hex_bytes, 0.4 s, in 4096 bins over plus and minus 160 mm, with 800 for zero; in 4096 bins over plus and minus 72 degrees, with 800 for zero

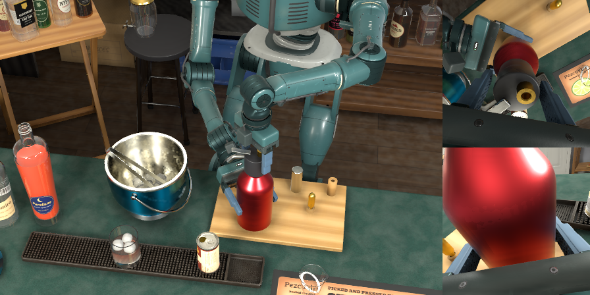R 73 1383 1218, 42 26 -87, -90 0 -44, 90. L 69 1235 1226, 1 100 0, 59 -1 -81, 68. Base. Camera 1467, -1 70 72, 100 1 0

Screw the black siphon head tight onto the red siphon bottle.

8008008008008008003BD80280374B8107EB7E45F1800800800
